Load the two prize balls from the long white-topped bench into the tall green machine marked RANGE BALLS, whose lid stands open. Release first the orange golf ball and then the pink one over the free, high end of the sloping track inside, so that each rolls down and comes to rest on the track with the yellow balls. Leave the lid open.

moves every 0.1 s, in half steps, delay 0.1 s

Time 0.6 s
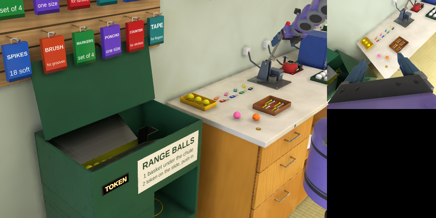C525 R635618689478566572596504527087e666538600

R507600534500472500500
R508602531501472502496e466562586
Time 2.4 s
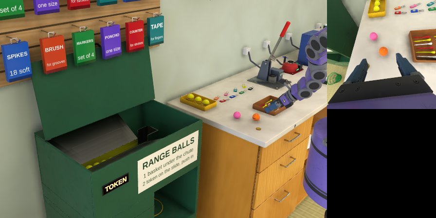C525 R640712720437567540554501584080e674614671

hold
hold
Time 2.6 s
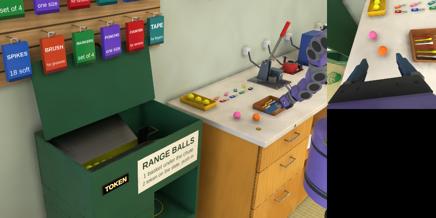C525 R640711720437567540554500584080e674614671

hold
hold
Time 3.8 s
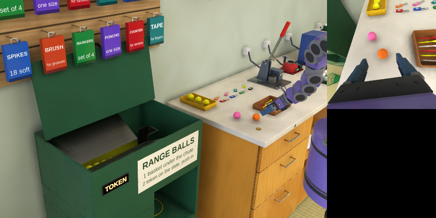C525 R632719725438567540554500584080e674624675

R467544519
R475534512
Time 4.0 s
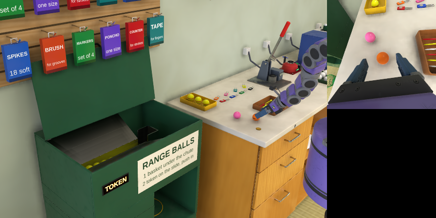C525 R628724729438567540554500584080e674630677

R480526510
R489512504
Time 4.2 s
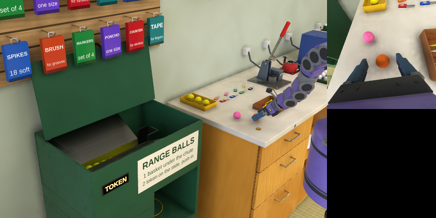C525 R625728730438567540555500584080e674633678

R497504497
hold
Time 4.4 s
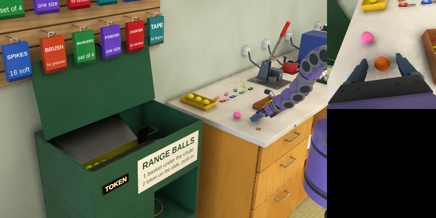C525 R624729731438567541555500584080e674634678

R499498498500500500460
R499498498500500500460
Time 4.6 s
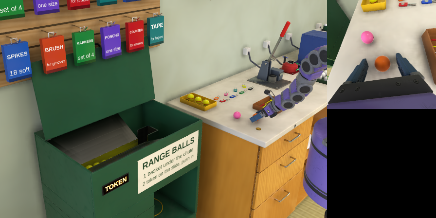C525 R624729731438567541555500584079e674634678

R499498496500500500460
R500496496500500500463
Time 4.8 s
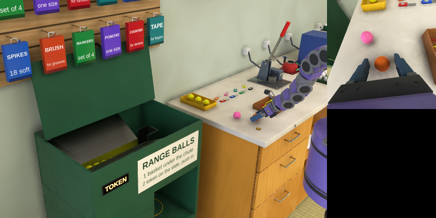C525 R624729731438567541555500584061e674634678

hold
hold
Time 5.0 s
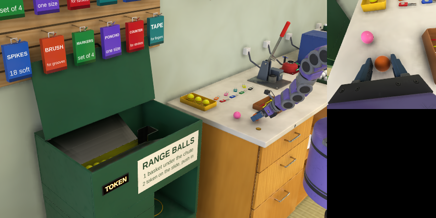C525 R624729731438567541555500584043e674634678

hold
hold
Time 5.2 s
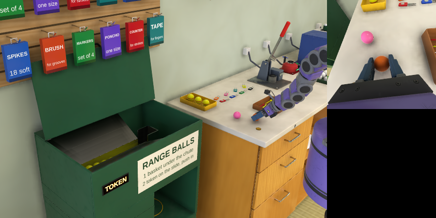C525 R624729731438567541555500584040e674634678

R499496496
R499482496
R499462498
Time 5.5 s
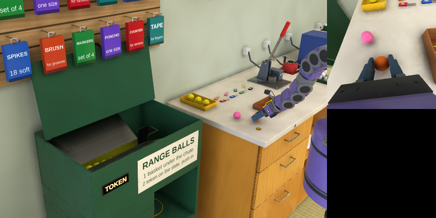C525 R624729731438567541555500584040e674633678

R499438498
R497418499
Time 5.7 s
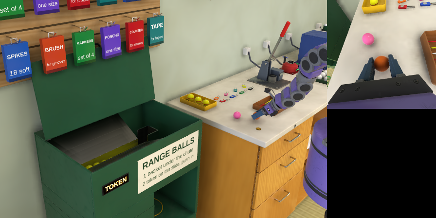C525 R624724731438567541555500584040e671627677

R498402501500500500500
R497396499
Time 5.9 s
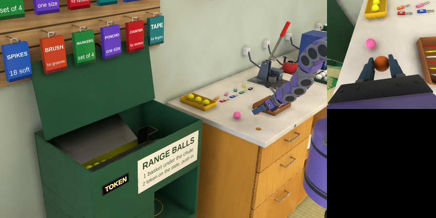C525 R625712731438567541555500583040e668618675

R497396497
R497402499
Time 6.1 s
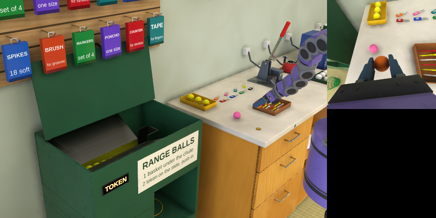C525 R624704731438567541555500583040e665608672

R500420500
R499442498
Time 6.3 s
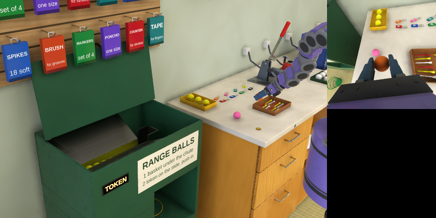C525 R624694731438567541555500584040e664601670

R497466499
hold
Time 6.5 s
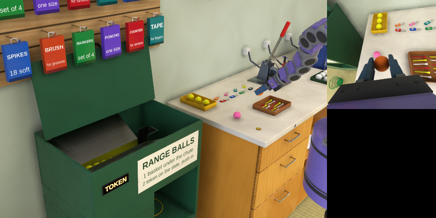C525 R624689731438567541555500584040e663598669

hold
hold
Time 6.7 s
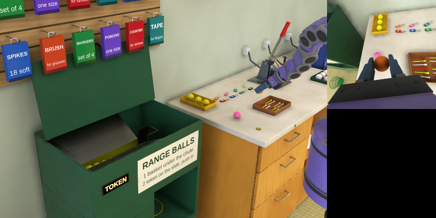C525 R624688731438567541555500584040e663598669

hold
hold
R503496497
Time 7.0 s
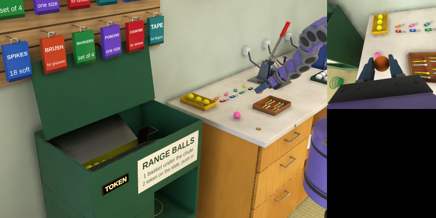C525 R624688731438567541555500584040e663598669

hold
hold
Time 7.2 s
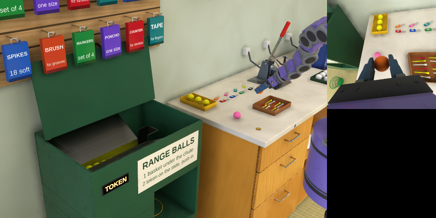C525 R624688731438567541555500584040e663598668

hold
B501502503
B504507511
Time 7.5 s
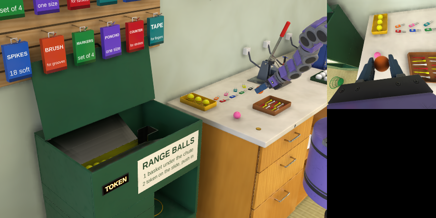C525 R624688731438567540555500584040e663598668

B508516522
B512525533
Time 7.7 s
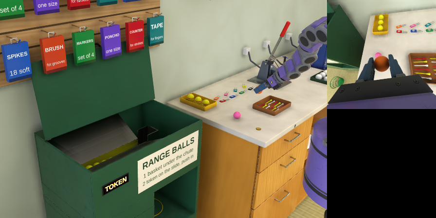C525 R620688730437567539553500585040e656598668

R487498494 B516532543
B519539553
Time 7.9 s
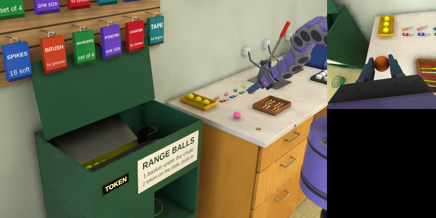C525 R604688727435567535548501588040e641598667

B522544562
B524549568
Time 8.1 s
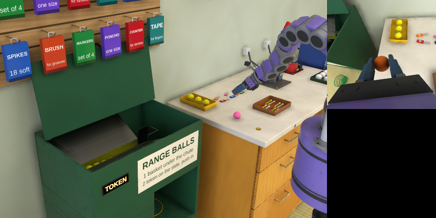C525 R579688720432567530540500592040e621598663

B525552573
B526555576
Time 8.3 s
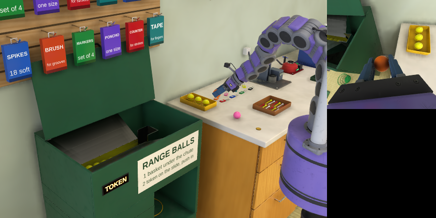C525 R550689710429567522530500595040e598598657

B526556578
B526556577
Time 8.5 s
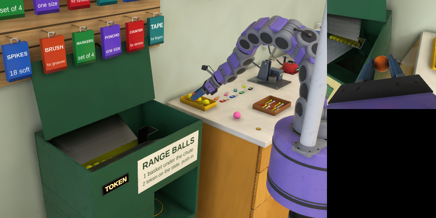C525 R513688690427567512516500599040e574598648

B525553574
B524550570
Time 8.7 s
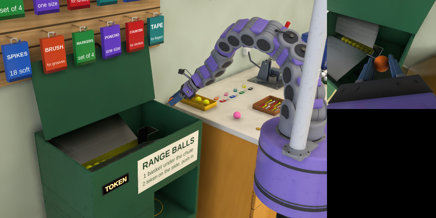C525 R487689671426567503504500600040e552598637

B522546565
B520541557
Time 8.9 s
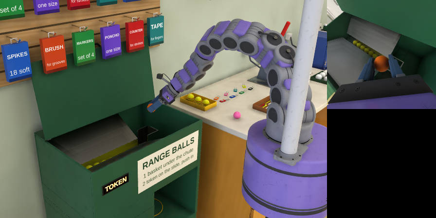C525 R470688656426567497497500600040e534598625

B517535548
B514527538
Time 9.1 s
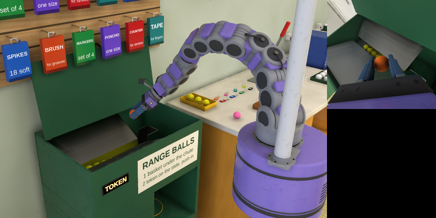C525 R454688639427567491488500599040e521598615

R506496504499500503500 B510519527
B506511516
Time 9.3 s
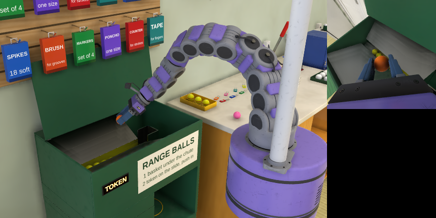C525 R442688625427567487482500598040e514598609

hold
hold
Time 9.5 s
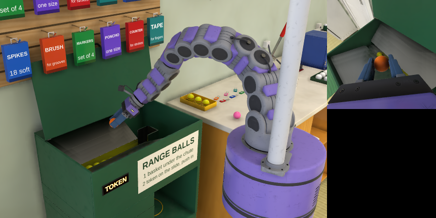C525 R440688623427567486481500598040e513598608

hold
R502498499
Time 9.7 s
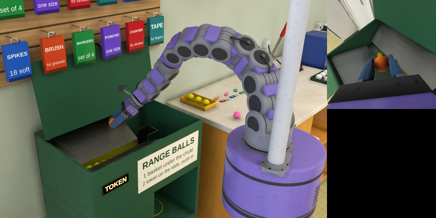C525 R441688625427566486481500598040e513598608

hold
hold
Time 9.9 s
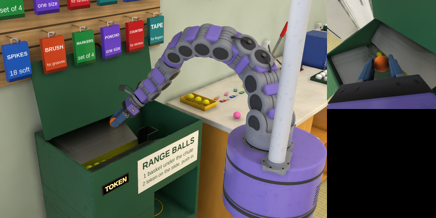C525 R441689625427566486481500598040e513598607

hold
hold
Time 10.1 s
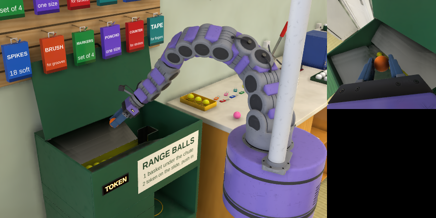C525 R441688624427567486481500598040e513598607

hold
R488508490500498500500
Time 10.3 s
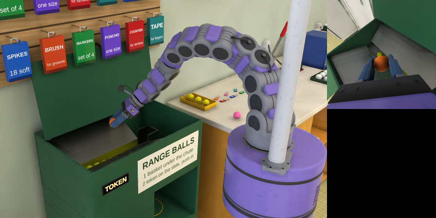C525 R441688624427567486481500598040e513598607

R471520479500494500500
R456532470500492500500
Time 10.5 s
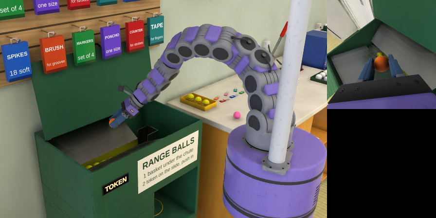C525 R439690623427567485480500598040e511601608

R445538463501492502500
R436544456501490502500
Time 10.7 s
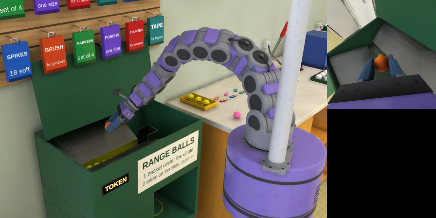C525 R432696618428567482476500597040e508606608

R433546453501488502500
R430548452501488502500
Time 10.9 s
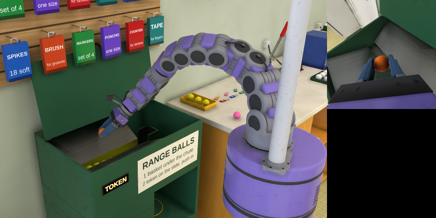C525 R424701613429567478471501596040e504613610

R430546452501490502500
R431548454501490502500
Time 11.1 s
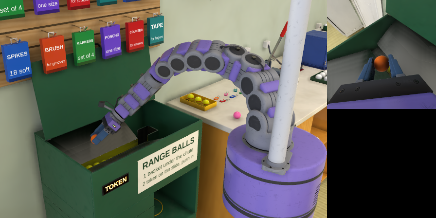C525 R418706609430567476468501595040e499620611

R434550457501490502500
R443550462501492502500
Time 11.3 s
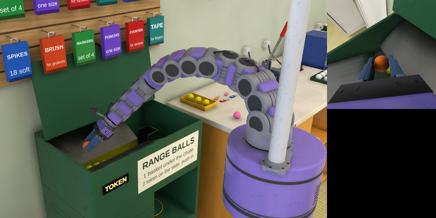C525 R410711605431567473464501593040e494628610

R456550468501496502500
R468548473
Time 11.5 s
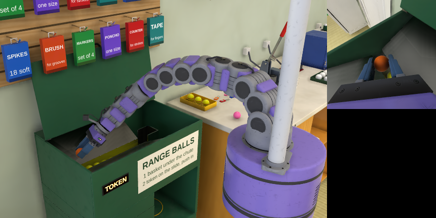C525 R404717601432567470461501592040e490635608

R480544480501500502500
R488534485
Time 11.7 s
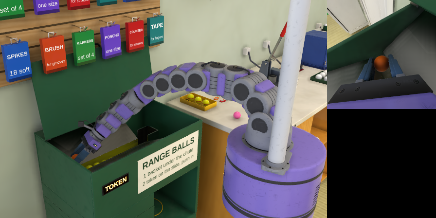C525 R401723598432567470461501592040e488642607

R493526492503500501510
R500514494501500502509
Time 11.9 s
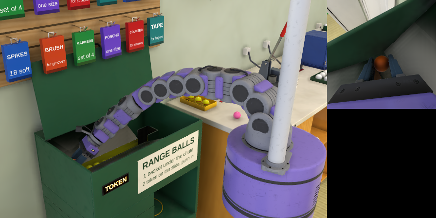C525 R399727597432567470460500592040e487645606

hold
R503496503
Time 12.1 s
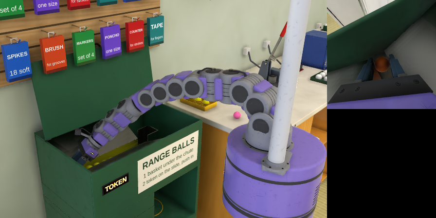C525 R399728596432567470460500592049e487646606

R503496501
hold
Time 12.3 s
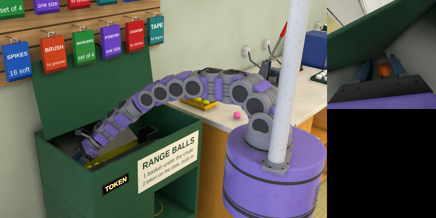C525 R399728596432567470460500592049e487646606

hold
hold
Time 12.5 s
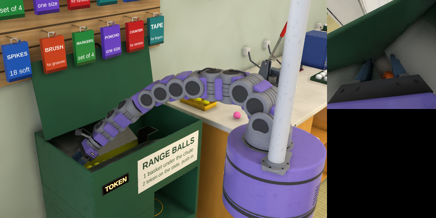C525 R399728596432567470460500592049e487646606

hold
hold
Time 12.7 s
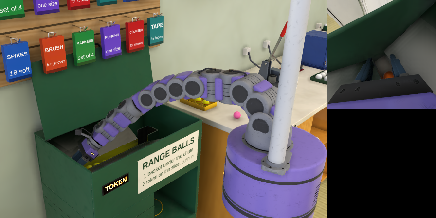C525 R399728596432567470460500592049e487646606

R511474506
R521450516500502500503
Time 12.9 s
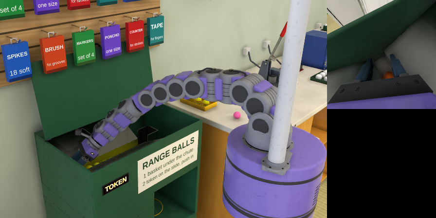C525 R399728596432567470460500592049e488644606

R535430530
R547420538500504500508
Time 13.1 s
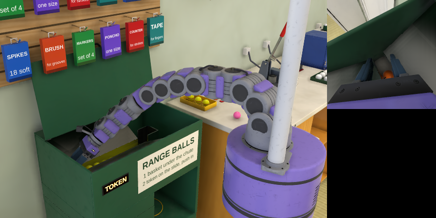C525 R402722598431567471461500592052e490637608

R555418550500508500500
R563424557498510501508
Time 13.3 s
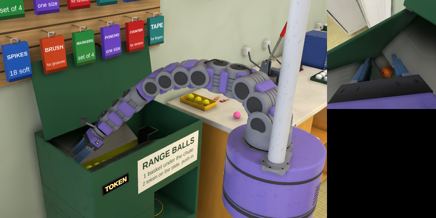C525 R407713603430567473464499593060e495627610

R567432564498512501500
R571440569499514498504e538430515
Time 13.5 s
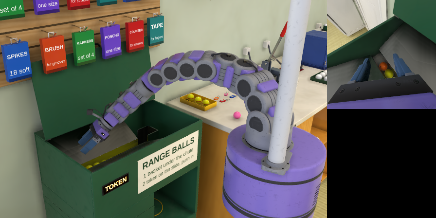C525 R415704611428566477469499595068e501619612

R575448572499514498500e535436519
R575456572498516501503e539448519
